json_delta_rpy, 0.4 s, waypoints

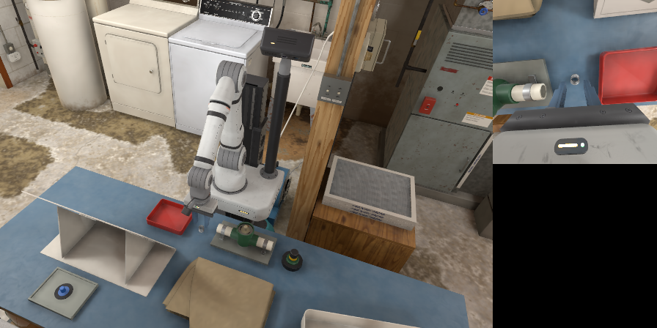R 411 24 50, 1 0 -100, 0 -100 0, 34. Base. Camera 1112 390 1013, -73 -22 -65, -34 94 7

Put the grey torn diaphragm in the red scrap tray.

{"arm": {"position": {"x": -2.5, "y": 30.4, "z": 80.9}, "rotation": {"roll": 0.0, "pitch": -0.1, "yaw": 0.0}, "grip": 0.28}}
